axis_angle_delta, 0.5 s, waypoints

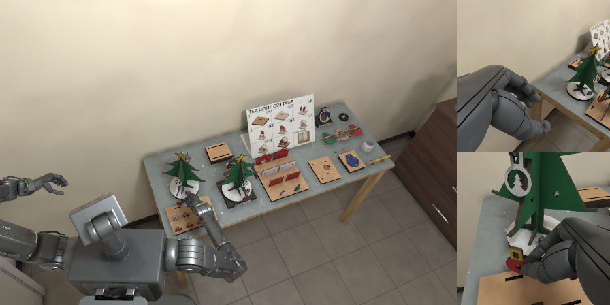R 493 -136 894, 8 63 -77, 99 -17 -3, 0, tips 13 32 105, 14 44 106, 6 37 57, -8 35 51, -18 34 46. L 372 313 1219, -6 -64 -76, -100 9 0, 27, tips 13 -20 105, 18 -59 106, 4 -59 105, -10 -59 102, -23 -61 92. Base. Camera -323 -280 2436, 59 -4 -80, 0 -100 5

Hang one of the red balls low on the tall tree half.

right position: 1.2 2.2 0.3; rotation: 0.07 -0.02 -1.00 7.1; thumb: 0.1 0.7 -0.2; index: 0.1 -0.7 -0.3; middle: 0.0 0.0 0.1; ring: 0.0 0.0 0.0; little: 0.0 -0.1 0.0
left position: 0.0 0.0 0.0; gripper: 2.7; thumb: 0.0 0.0 0.0; index: 0.0 -0.1 -0.1; middle: 0.0 0.0 0.0; ring: 0.0 0.1 0.0; little: 0.0 0.0 0.0
base: 0.0 0.0 0.0
